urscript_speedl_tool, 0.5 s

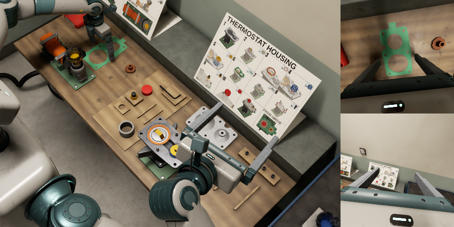R 161 751 447, 59 29 75, 79 0 -62, 128. L -299 1361 1202, 0 100 0, 68 0 -73, 125. Base. Camera 2234, 0 84 54, 100 0 0

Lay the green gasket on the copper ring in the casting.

speedl(in_tool([0.000, 0.000, 0.000, 0.00, 0.00, 0.00]), a=5) # right
rq_move(0) # right
speedl(in_tool([-0.001, 0.000, 0.031, 0.00, -0.01, 0.00]), a=5) # left
rq_move(6) # left
set_base([0.000, 0.000, 0.000])
